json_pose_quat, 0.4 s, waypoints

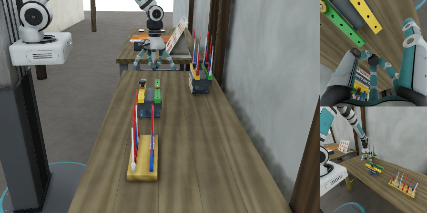R 565 28 175, 0 0 -100, 22 98 0, 24, tips 0 -20 147, 95 -31 142, 11 16 148, -12 17 147, -96 -31 141. Base. Camera 361 -1269 561, 16 89 -42, 98 -17 2
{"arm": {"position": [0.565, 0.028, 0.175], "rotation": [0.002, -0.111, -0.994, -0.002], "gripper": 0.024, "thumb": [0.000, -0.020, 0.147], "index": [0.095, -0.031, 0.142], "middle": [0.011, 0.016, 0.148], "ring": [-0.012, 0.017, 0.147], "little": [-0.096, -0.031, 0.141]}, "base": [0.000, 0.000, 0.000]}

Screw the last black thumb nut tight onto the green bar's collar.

{"arm": {"position": [0.561, -0.025, 0.186], "rotation": [0.000, 0.103, -0.995, 0.002], "gripper": 0.010, "thumb": [0.000, -0.015, 0.145], "index": [0.096, -0.031, 0.142], "middle": [0.008, 0.011, 0.145], "ring": [-0.010, 0.013, 0.145], "little": [-0.096, -0.031, 0.142]}}
